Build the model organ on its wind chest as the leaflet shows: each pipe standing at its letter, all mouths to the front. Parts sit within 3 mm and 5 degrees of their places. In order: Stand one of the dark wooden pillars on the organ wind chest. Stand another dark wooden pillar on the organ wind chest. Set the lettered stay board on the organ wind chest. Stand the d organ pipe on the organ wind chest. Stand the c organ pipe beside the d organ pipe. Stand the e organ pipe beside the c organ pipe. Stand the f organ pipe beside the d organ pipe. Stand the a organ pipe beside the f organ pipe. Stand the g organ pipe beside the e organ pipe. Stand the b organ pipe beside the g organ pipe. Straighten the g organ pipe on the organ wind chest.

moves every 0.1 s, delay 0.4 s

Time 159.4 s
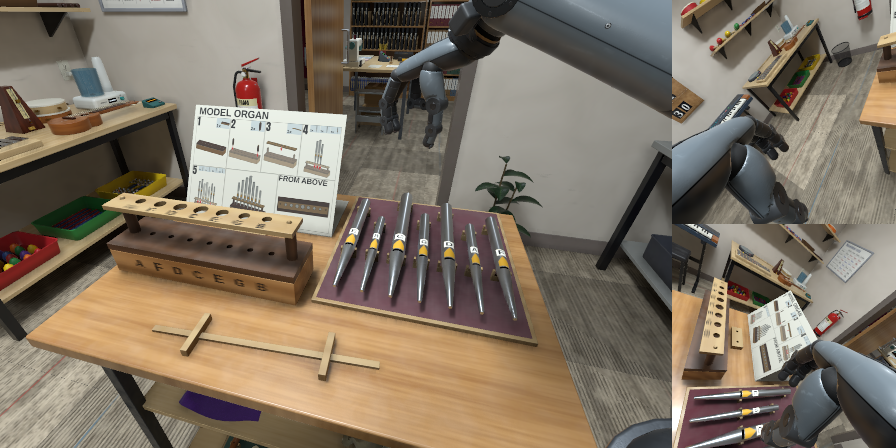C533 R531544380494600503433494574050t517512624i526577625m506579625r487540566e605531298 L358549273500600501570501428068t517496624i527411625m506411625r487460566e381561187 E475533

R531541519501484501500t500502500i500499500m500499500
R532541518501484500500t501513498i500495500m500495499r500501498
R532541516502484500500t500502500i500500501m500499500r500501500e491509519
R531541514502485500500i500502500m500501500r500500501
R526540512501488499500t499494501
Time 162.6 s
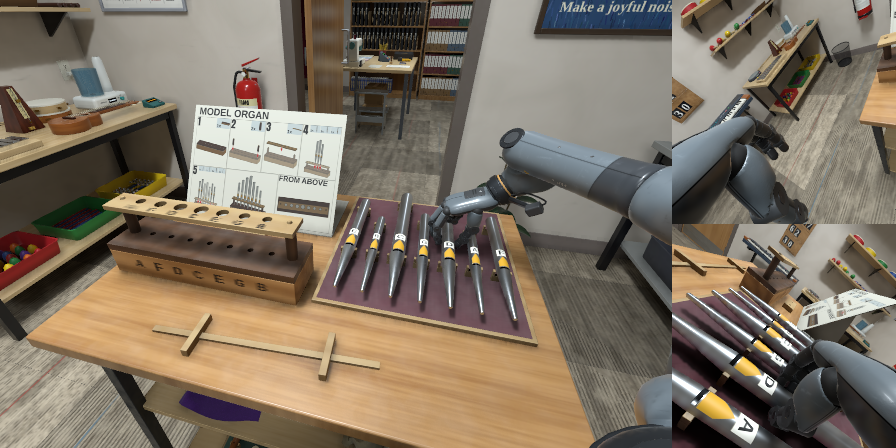C533 R562608403486599504404486524025t517527624i525568625m506568625r487540567e598548313 L358549273500600501570501428068t517496624i527411625m506411625r487460566e381561187 E475533

R499486500r500500497
R499477500i499486496r500500497
R495467499
R489460499r500501497
R480457499500501500500
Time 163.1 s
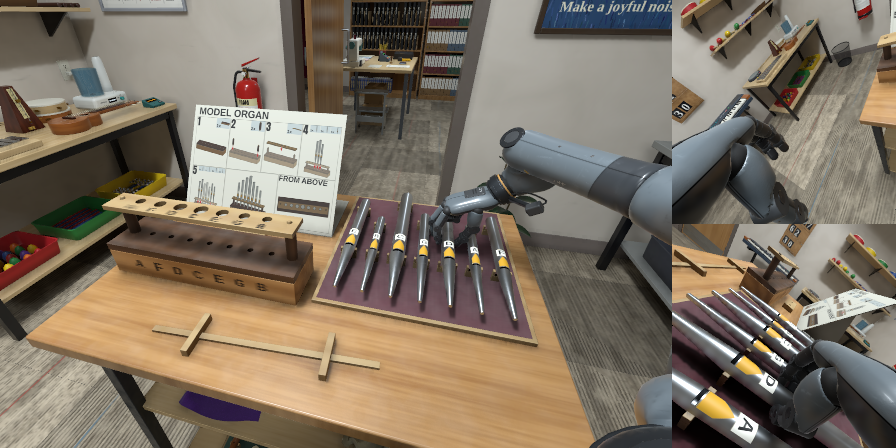C533 R562607403486599504404486524022t517529623i525568624m506568624r487540562e598547313 L358549273500600500570501428068t517496624i527411625m506411625r487460566e381561187 E475533

R470458497500502500500
R463461496501502499500r500501499e499487497
R460464494503502499500e499487498
R457466492506503498500e502489494
R455468491510504496500e503490493
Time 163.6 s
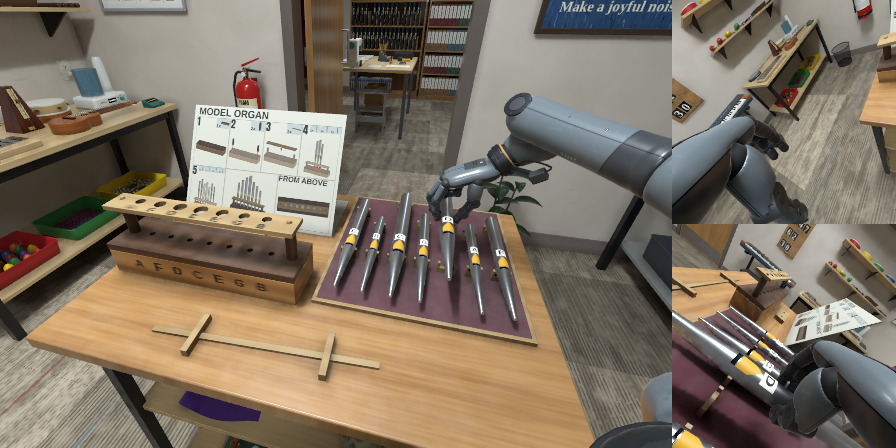C533 R556587402486599504404486525022t516529623i525568624m506568624r487541558e599541311 L358549273500600500570501428068t517496624i527411625m506411625r487460566e381561187 E475533

R454469490513503495500
R453471489515503494500
R452472488516503494500
R451473487517502494500
R451474487517502494500
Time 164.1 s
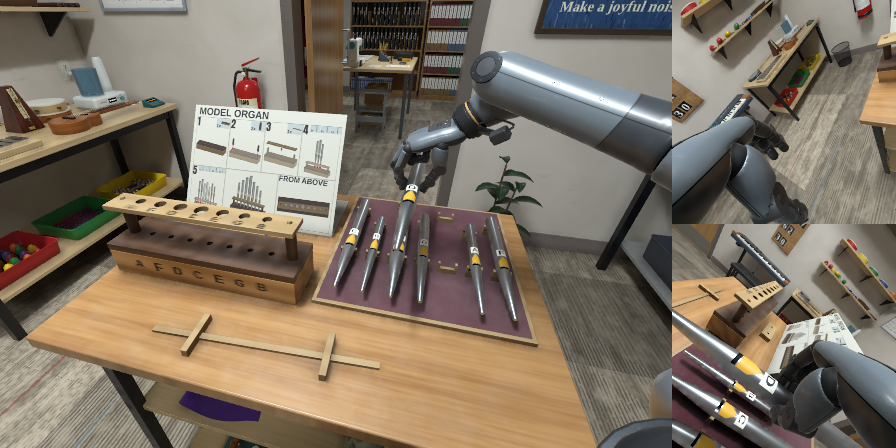C533 R533569399492598516405488528022t517529623i525568624m506568624r487542557e599535308 L358549273500600500570501428068t517496624i527411625m506411625r487460566e381561187 E475533

R451475487517502494500
R451476487516501493500e481496517
R451477486517500493500
R451477486517499493500
R451479486517499494500
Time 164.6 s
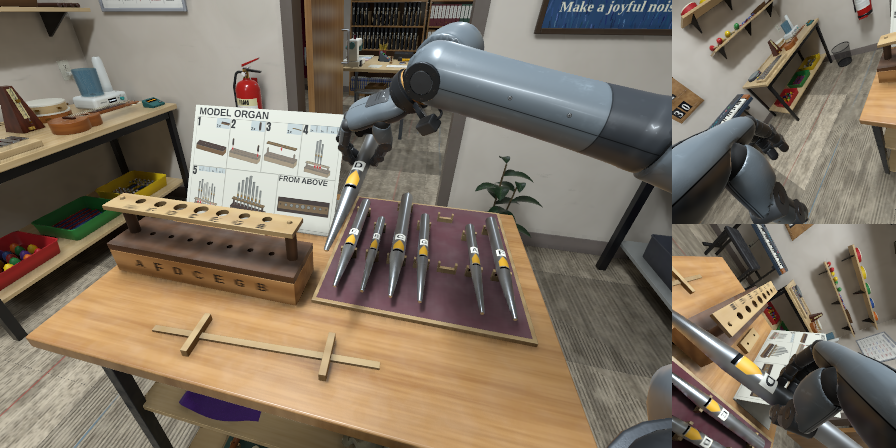C533 R507554392505589545405490530022t517529623i525568624m506568624r487542557e595534312 L358549273500600500570501428068t517496624i527411625m506411625r487460566e381561187 E475533

R451480486518498494500
R451481485518497493500e462494517
R450481485518497494500e459492515
R450482486518497494500e457494513
R450484486518497494500e456495510
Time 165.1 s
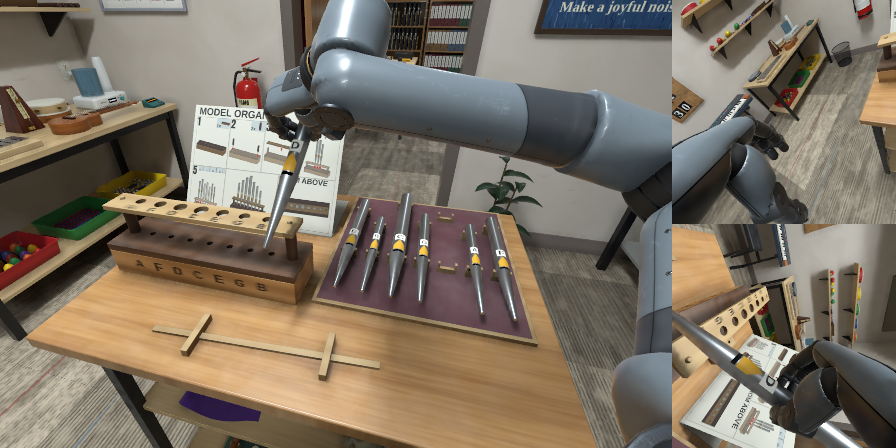C533 R480541385515569570404493527022t517529623i525568624m506568624r487542557e578532324 L358549273500600500570501428068t517496624i527411625m506411625r487460566e381561187 E475533

R451485486518497495500e455495506
R450485487518497495500e454495503
R449486488518497495500e453496500
R451489492518498495500e454497497
R455493498517498495500
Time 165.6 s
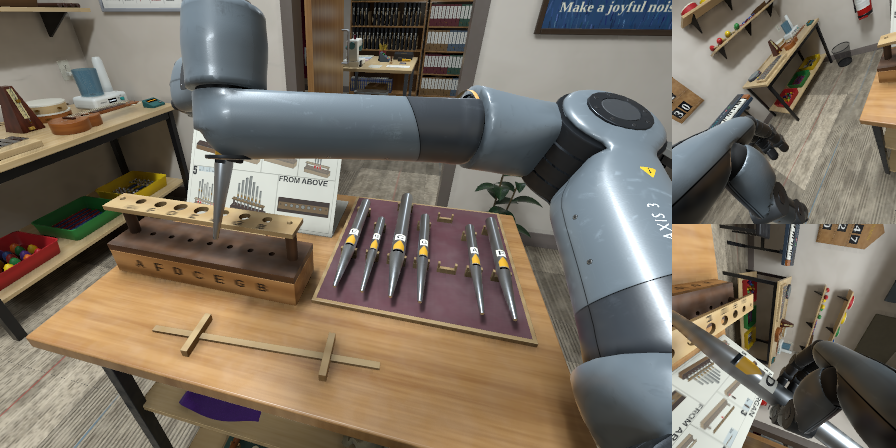C533 R453531378517540590402496520022t517529623i525568624m506568624r487542557e553529329 L358549273500600501570501428068t517496624i527411625m506411625r487460566e381561187 E475533

R465497508514498496500
R478502518510499497500
R492506525506500498500
R503508528
R507506525
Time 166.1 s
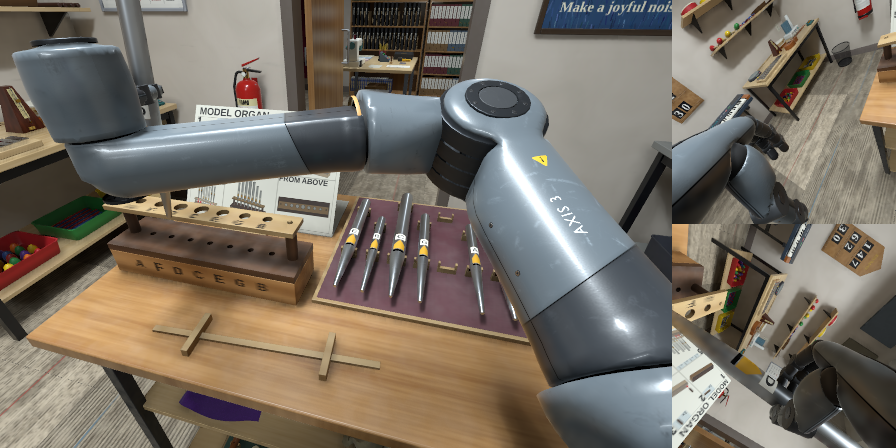C533 R426524374516507598401499516022t517529623i525568624m506568624r487542557e530528328 L358549273500600501570501428068t517496624i527411625m506411625r487460566e381561187 E475533

R506504517
R503503508500499500500
R502500503
R501499501
hold
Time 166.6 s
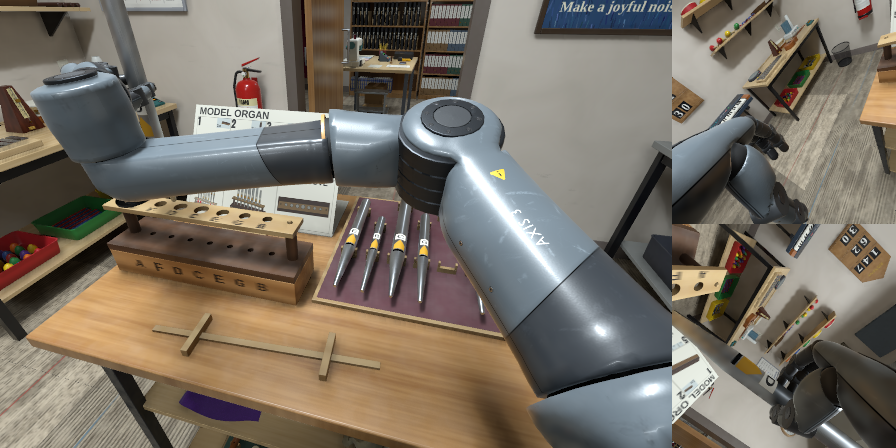C533 R423526387516500599401500516022t517529623i525568624m506568624r487542557e528532328 L358549273500600501570501428068t517496624i527411625m506411625r487460566e381561187 E475533

hold
R501504498500499500500
R501509497500497500500e506501502
R501518497500497501500e506505503
R501526498500498501500e504510504
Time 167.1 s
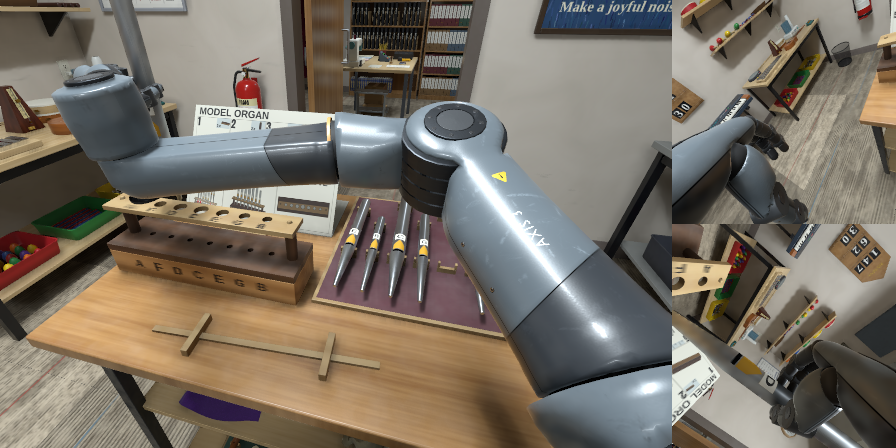C533 R423527388515500599401500515022t517529623i525568624m506568624r487542557e528532329 L358549273500600501570501428068t517496624i527411625m506411625r487460566e381561187 E475533

R500532499t504526491m500486494r500501500
R500532500
R500526499
R500517499
R500509499
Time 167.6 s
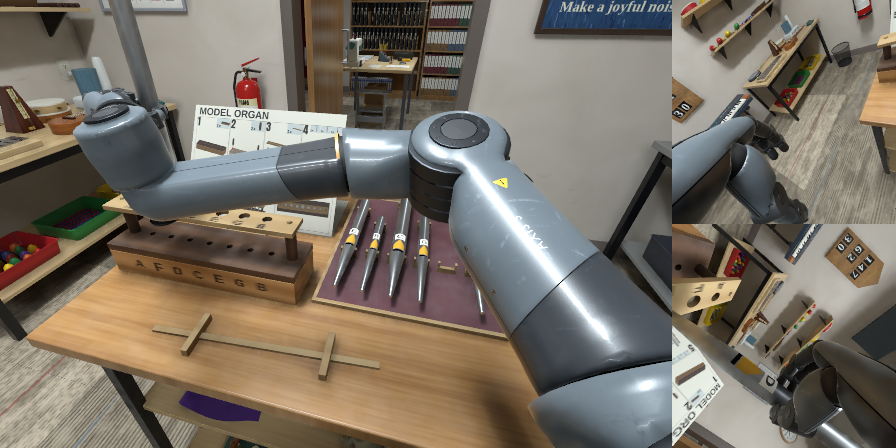C533 R424538387512500599401499512022t517529623i525568624m506568624r486542557e531537331 L358549273500600501570501428068t517496624i527411625m506411625r487460566e381561187 E475533

hold
hold
hold
hold
hold
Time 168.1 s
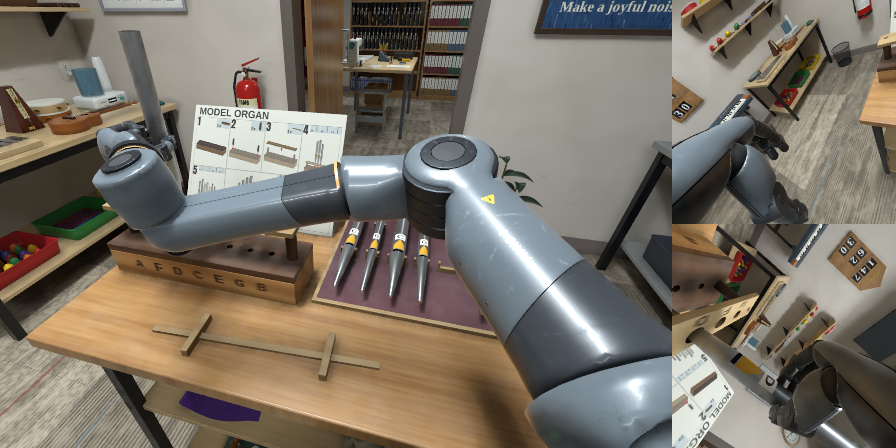C533 R423547387512500599401499512022t517529623i525568624m506567624r486543557e531541332 L358549273500600501570501428068t517496624i527411625m506411625r487460566e381561187 E475533

R501498500
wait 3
R500500500500500499500
R500501500499500499500
R500501500499501499500
R500501500499501498500
hold
hold
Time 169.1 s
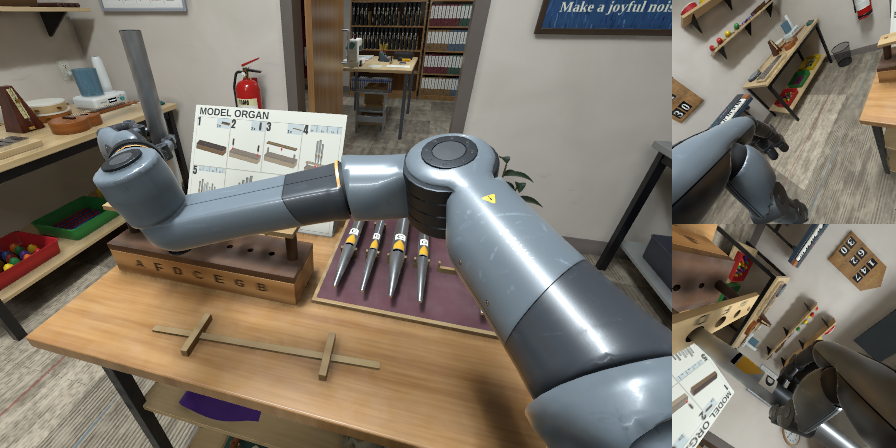C533 R424547387512500599401500512022t517529623i525568624m506567624r486543557e531541332 L358549273500600501570501428068t517496624i527411625m506411625r487460566e381561187 E475533

hold
R500501500
R500502500499500500500
R501503500
R501503500
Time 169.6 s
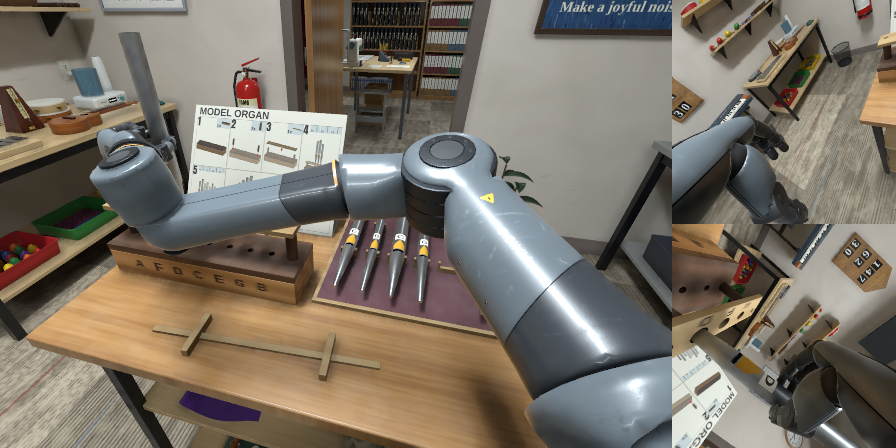C533 R424548387512501599401502512022t517529623i525568624m506567624r486543557e530541331 L358549273500600501570501428068t517496624i527411625m506411625r487460566e381561187 E475533

R501504500
R500504500
R500504500
R500504500
R500504499t502525491i499485496
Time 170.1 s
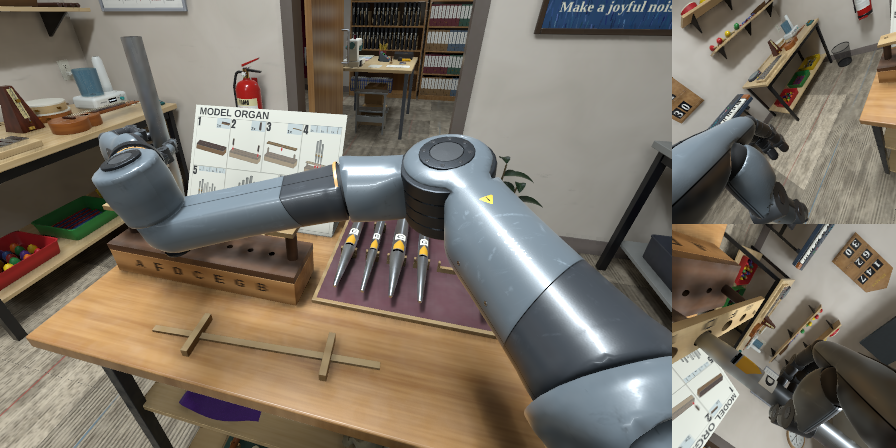C533 R424549387512502599401502512022t517529623i525568624m506567624r486543557e531541332 L358549273500600501570501428068t517496624i527411625m506411625r487460566e381561187 E475533

R501504499e500499500
R501504500e501499500
R500503500e499501500
R500504500e499501500
R500503500
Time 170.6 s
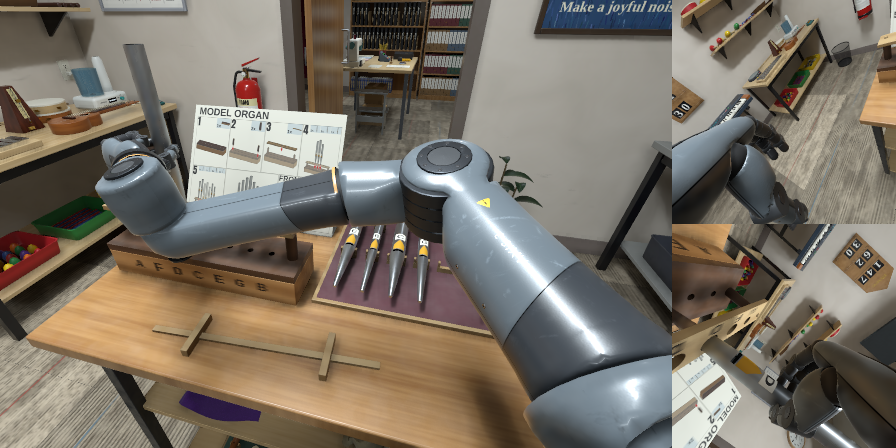C533 R424552387513502599401502512022t517529623i525568625m506567624r486543557e530542332 L358549273500600501570501428068t517496624i527411625m506411625r487460566e381561187 E475533

hold
R501501499
hold
hold
Rt501519494i499489497m500490497
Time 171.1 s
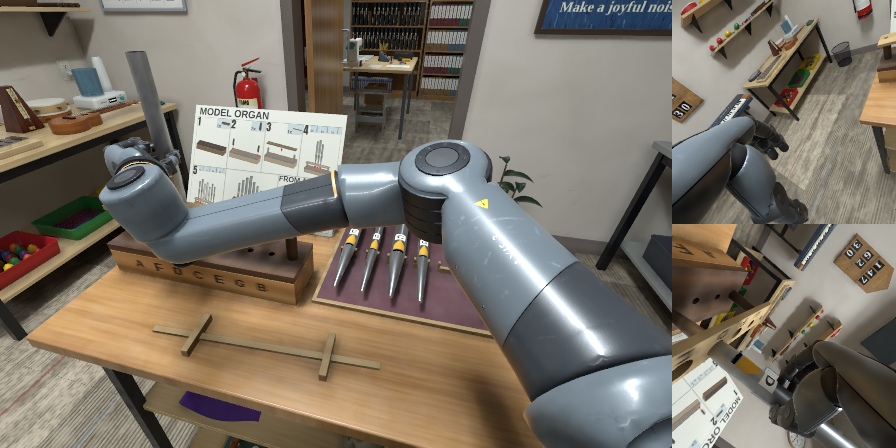C533 R424554387513502599401502512022t517529623i525568625m506567624r486543557e530543332 L358549273500600501570501428068t517496624i527411625m506411625r487460566e381561187 E475533

Rt500507498i500496499m500497499
Rt500499500i500501500m500501500
Rt500499500i500501500m500501500
Rt500499500i500502500m500502500
Rt500498500i500502500m500502500
Rt500496500i500504500m500504500
Rm500503500
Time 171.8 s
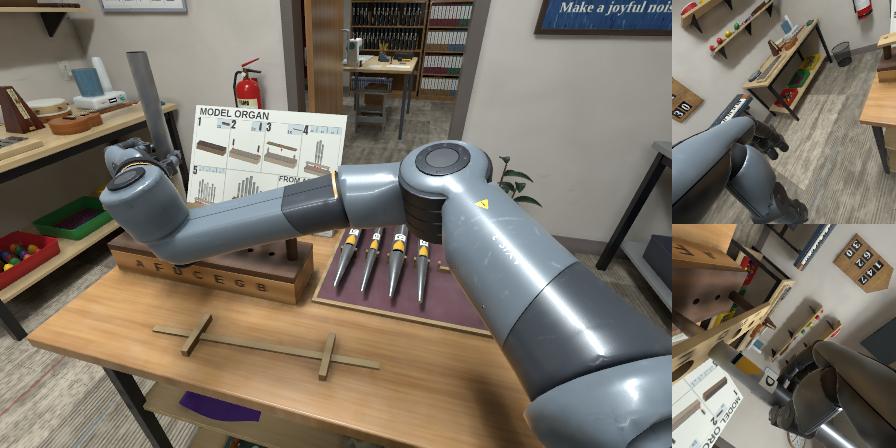C533 R424554387513502599401502512026t517526623i526569625m506569624r486543557e530543332 L358549273500600501570501428068t517496624i527411625m506411625r487460566e381561187 E475533

Rt500496500i500501500m500501500r500498504
Rr500499505
Rr500499505
Rr500499505
R499500500r500499505
R499500498
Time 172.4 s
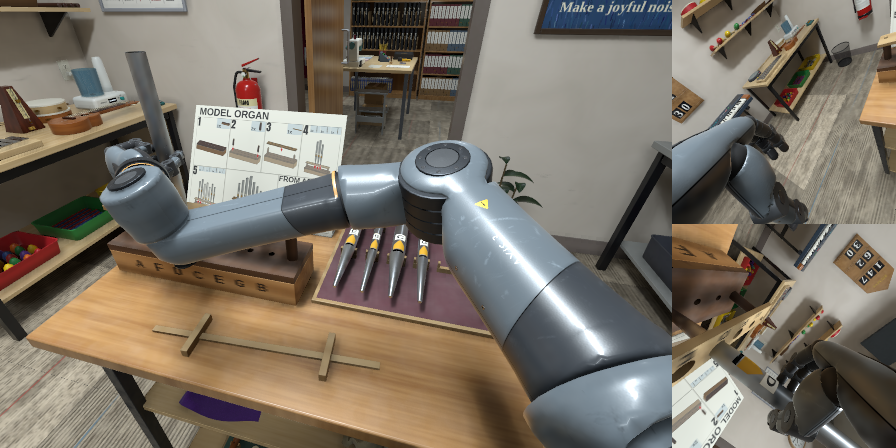C533 R424554387513502599401502512034t517522623i526573625m506572624r487542559e530543332 L358549273500600501570501428068t517496624i527411625m506411625r487460566e381561187 E475533

R499500494
R498499487
R498499479499500500500
R503499473496500501500
R511498470493500502500
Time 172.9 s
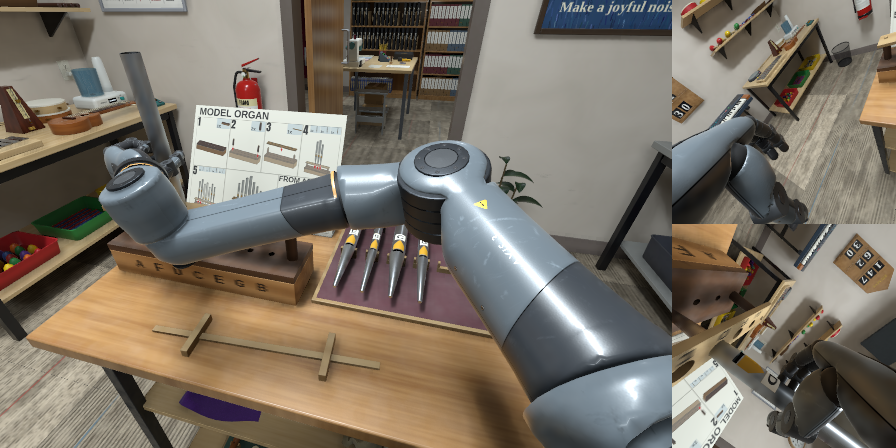C533 R423554387513502599401502512035t517521623i526573625m506572624r487541566e530543332 L358549273500600501570501428068t517496624i527411625m506411625r487460566e381561187 E475533

R526499477489499503500e527493503
R539500486485498504500e543491503
R549502499483498503500
R553504509482498503500
R553506516481498502500
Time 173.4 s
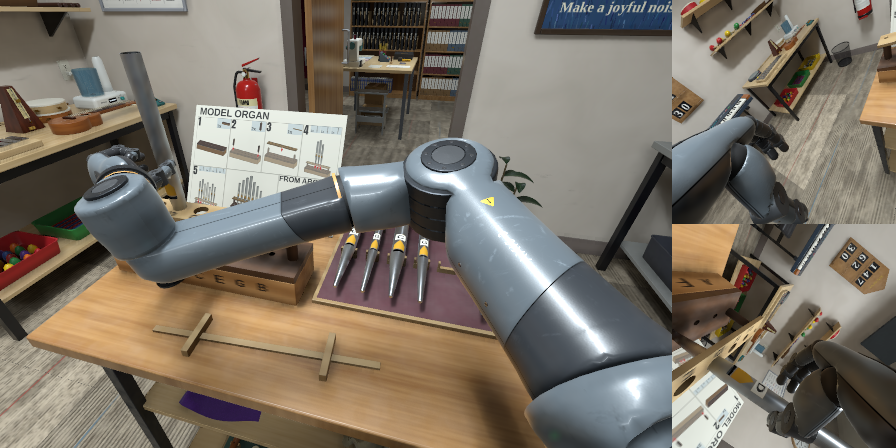C533 R426554374511510599401501511035t517521623i526573625m506572624r487541566e536541333 L358549273500600501570500428068t517496624i527411625m506411625r487460566e381561187 E475533

R553507520481497501500
R552508522481497502500e552492481
R551510523481498502500e544491479
R549511524482499502500e537492479
R549512525482500503500
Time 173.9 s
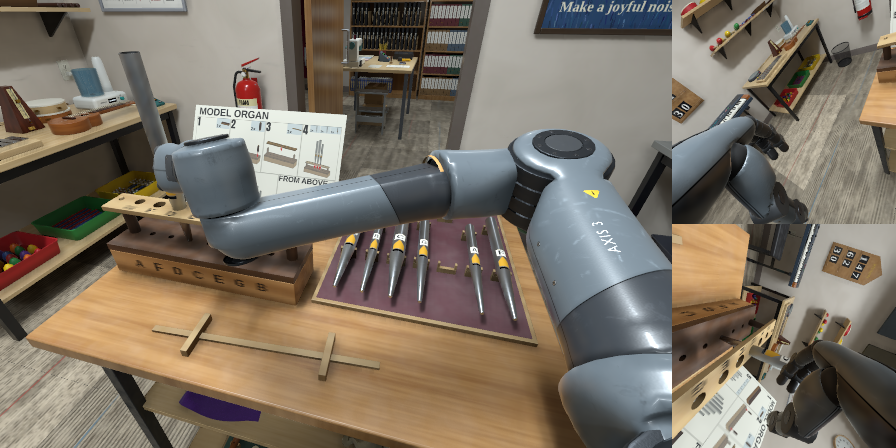C533 R456558377504545589400500505035t517521623i526572625m506572624r487541566e567539330 L358549273500600501570501428068t517496624i527411625m506411625r487460566e381561187 E475533

R549513524482501504500
R548515524482501504500
R548517523483502505500
R548518523484503506500
R548518522484503507500
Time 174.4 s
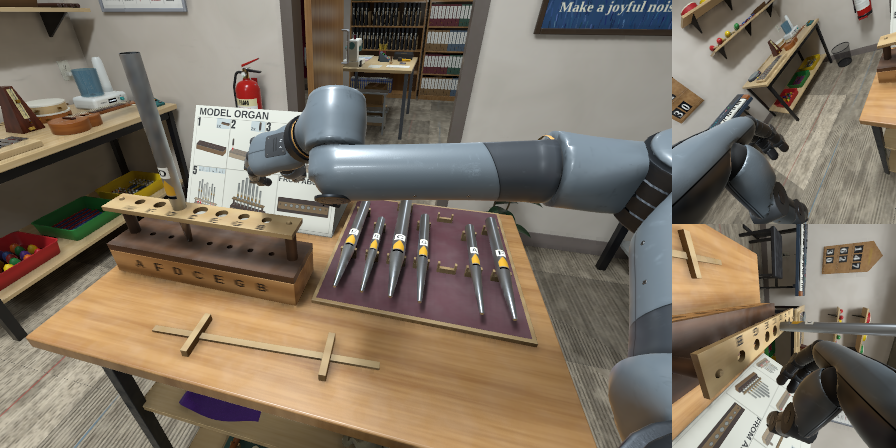C533 R480564389500570571400497503035t517521623i526572625m506572624r487541566e588535319 L358549273500600501570501428068t517496624i527411625m506411625r487460566e381561187 E475533

R548519520484503508500
R549521518484503509500
R549522518484503509500
R548523516484502509500e498507504
R546525514485501508500
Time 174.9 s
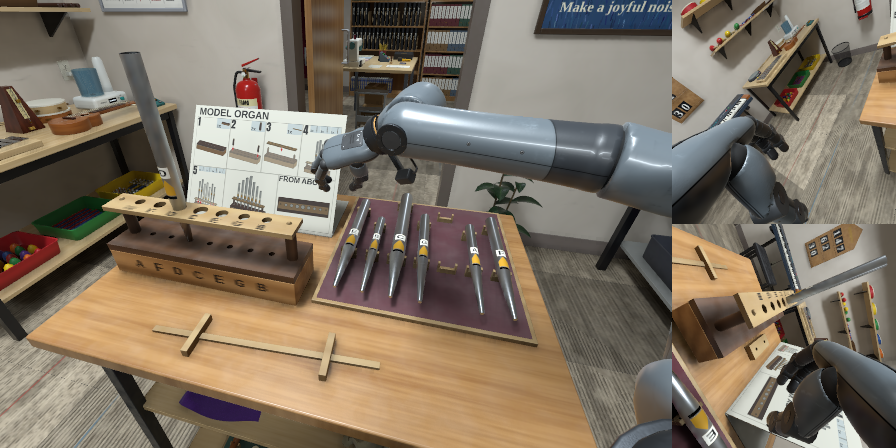C533 R506575401493588547401487509035t517521623i526572625m506572624r487541566e595537313 L358549273500600501570501428068t517496624i527411625m506411625r487460566e381561187 E475533

R542526512485501507500
R537528509486501506500
R525523507490500505500
R514516504493500503500
R506508501
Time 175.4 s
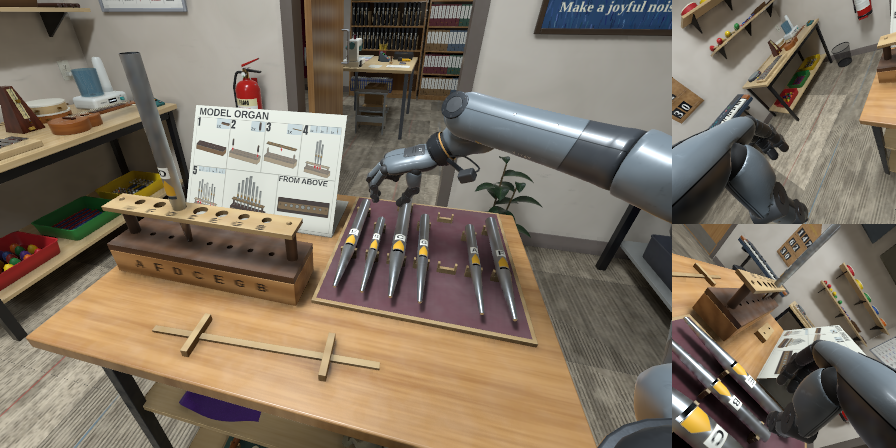C533 R532588410479596520405476518035t517521623i526572625m506572624r487541566e593543317 L358549273500600501570501428068t517496624i527411625m506411625r487460566e381561187 E475533

hold
hold
hold
R500500501
hold
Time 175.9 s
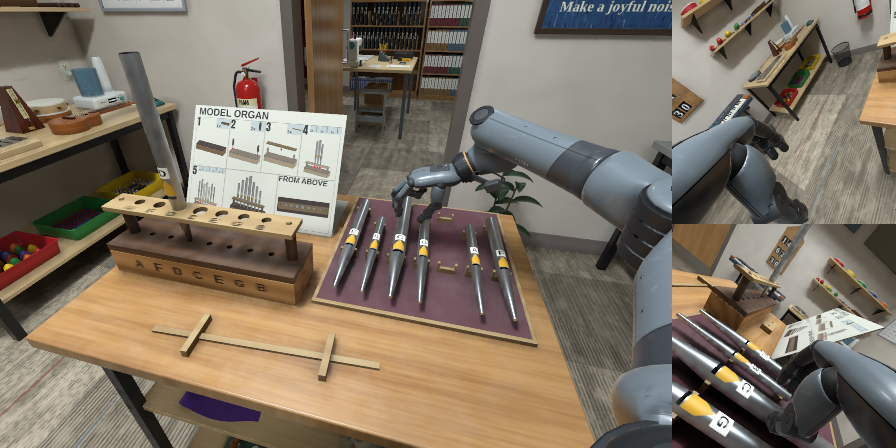C533 R541597412473596506407472522035t517521623i526572625m506572624r487541566e589548320 L358549273500600501570501428068t517496624i527411625m506411625r487460566e381561187 E475533

R498503500
R496508501
R494515502
R493522503499501500500
R494522502
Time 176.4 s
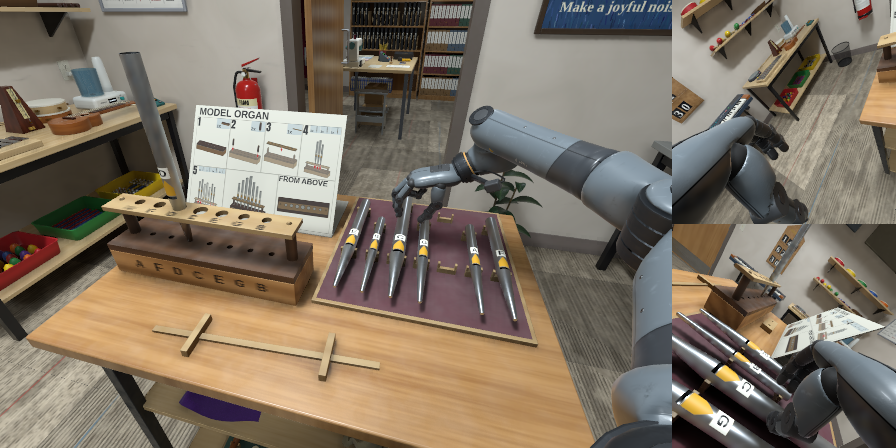C533 R541597412473596506406472522035t517521623i526572625m506572624r487541566e589548321 L358549273500600501570501428068t517496624i527411625m506411625r487460566e381561187 E475533

R495518501500500500500
R497511501
R498505500
hold
hold
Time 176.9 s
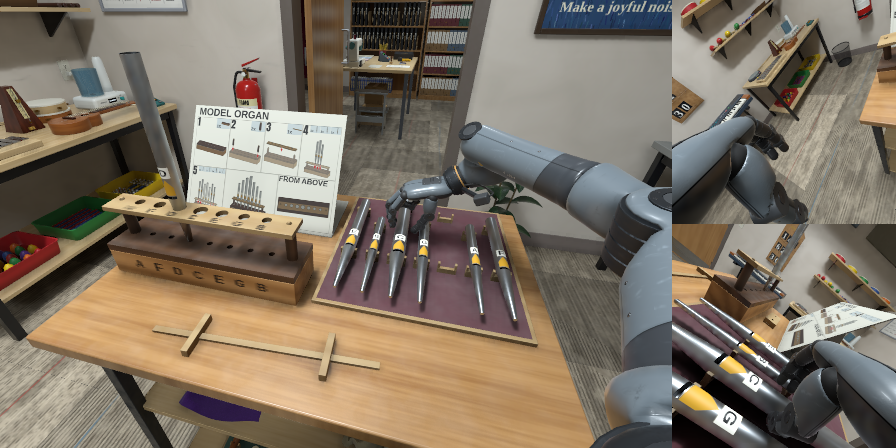C533 R538606413473596505407473523035t517521623i526572625m506572624r487541566e587552323 L358549273500600501570501428068t517496624i527411625m506411625r487460566e381561187 E475533

hold
Rt500504500i499495500m500495500
hold
Rt500504500i499494500m500495500
Rt500499500i500499500m500499500
Rt501510498i500495499m500495499r500500499
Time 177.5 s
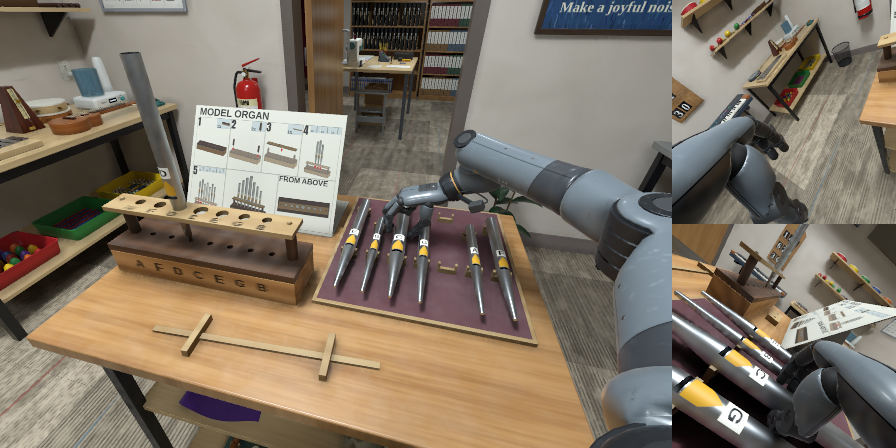C533 R537608413474596506407473523033t517522623i526572625m506572624r487541566e586553323 L358549273500600501570501428068t517496624i527411625m506411625r487460566e381561187 E475533

Rt502521494i499490497m500491496r500500497
Rt503529491i499486496m500487495
Rt503527491r500500497
R500497500t503527491i499485496m500486495r500500497
R500494500
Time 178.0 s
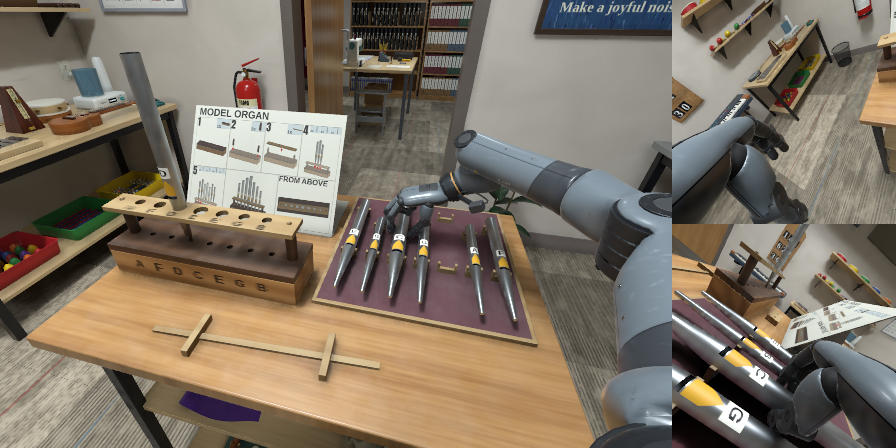C533 R537608413473596506407473523027t517525623i525568625m506568625r487541566e586553323 L358549273500600501570501428068t517496624i527411625m506411625r487460566e381561187 E475533

R500486500r500500497
R499476499
R496465497t503528490m500487495r500501497
R492456495501500500500
R486453491503500499500
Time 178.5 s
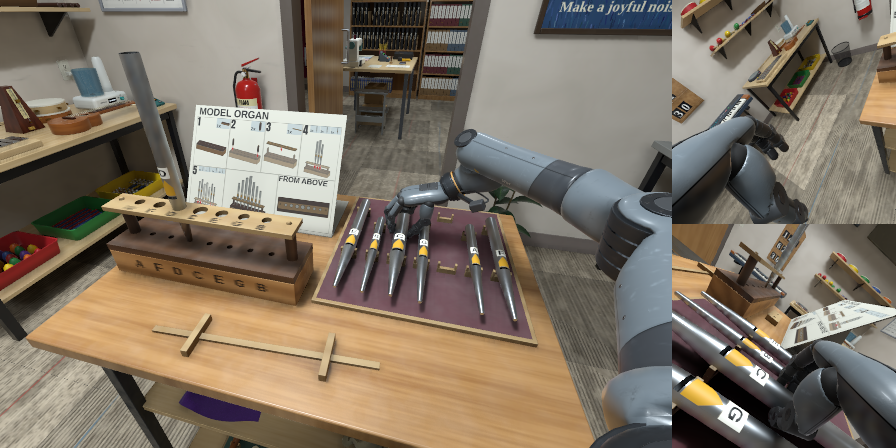C533 R537607413473596506407473523025t516526623i525567625m506567624r487541561e587552322 L358549273500600500570501428068t517496624i527411625m506411625r487460566e381561187 E475533

R479454486506499499500r500501498
R472457482510499498500
R468459479513499497500
R465462477515499497500
R463464476517498497500
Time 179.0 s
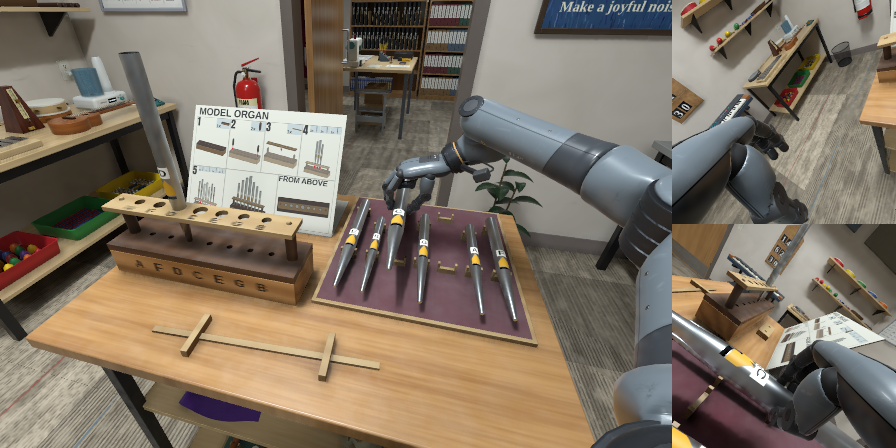C533 R533586410474596509406473522024t516526623i525567625m506567624r487542558e592544318 L358549273500600500570501428068t517496624i527411625m506411625r487460566e381561187 E475533

R461466476517498496500
R460468476517499496500e504490491
R460470476517499496500e500490495
R459470476517498497500
R459471476518498497500
